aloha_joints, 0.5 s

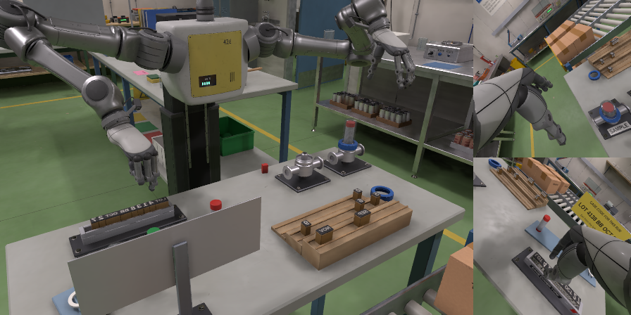R joints 79 110 -106 135 49 -28 53, 498 -432 108, 2 1 -100, 97 24 2, 13, tips 15 30 134, 16 72 135, 7 46 80, -11 44 71. L joints 51 67 -22 127 65 -99 57, 599 311 272, 0 0 -100, -100 0 0, 104, tips 9 10 133, 25 -112 135, 7 -113 135, -11 -113 131. Torso joints 692. Base. Camera 1262 -680 548, -75 50 -44, 56 83 -1
[0.896, 1.176, -0.387, 2.222, 1.136, -1.727, 0.993, 1.00, 0.009, 0.010, 0.133, 0.025, -0.112, 0.135, 0.007, -0.113, 0.135, -0.011, -0.113, 0.131, 1.379, 1.913, -1.847, 2.358, 0.864, -0.494, 0.920, 0.12, 0.015, 0.030, 0.134, 0.016, 0.072, 0.135, 0.007, 0.046, 0.080, -0.011, 0.044, 0.071, 0.692, 0.000, 0.000, 0.000]

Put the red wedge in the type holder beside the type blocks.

[0.892, 1.176, -0.387, 2.224, 1.134, -1.725, 0.993, 1.00, 0.009, 0.010, 0.133, 0.025, -0.112, 0.135, 0.007, -0.113, 0.135, -0.011, -0.113, 0.131, 1.509, 1.743, -1.955, 2.487, 0.734, -0.510, 0.961, 0.13, 0.015, 0.030, 0.135, 0.016, 0.071, 0.135, 0.007, 0.047, 0.080, -0.011, 0.043, 0.071, 0.693, 0.000, 0.000, 0.000]
